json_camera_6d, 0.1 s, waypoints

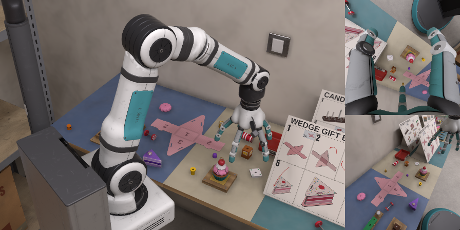R 234 89 1426, -1 80 60, -62 -48 62, 158, tips 0 -90 147, 85 -28 147, 53 73 147, -53 73 147, -85 -28 147. Base. Camera 1190, 1 -80 -60
{"arm": {"position": [0.234, 0.089, 1.426], "rotation": [-0.784, 0.372, -0.498, -0.621, -0.477, 0.622], "gripper": 0.158, "thumb": [0.000, -0.090, 0.147], "index": [0.085, -0.028, 0.147], "middle": [0.053, 0.073, 0.147], "ring": [-0.053, 0.073, 0.147], "little": [-0.085, -0.028, 0.147]}, "base": [0.000, 0.000, 0.000]}

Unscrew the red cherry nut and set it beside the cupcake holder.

{"arm": {"position": [0.234, 0.087, 1.433], "rotation": [-0.784, 0.369, -0.500, -0.621, -0.473, 0.624], "gripper": 0.158, "thumb": [0.000, -0.090, 0.147], "index": [0.085, -0.028, 0.147], "middle": [0.053, 0.073, 0.147], "ring": [-0.053, 0.073, 0.147], "little": [-0.085, -0.028, 0.147]}, "base": [0.026, 0.033, 0.000]}
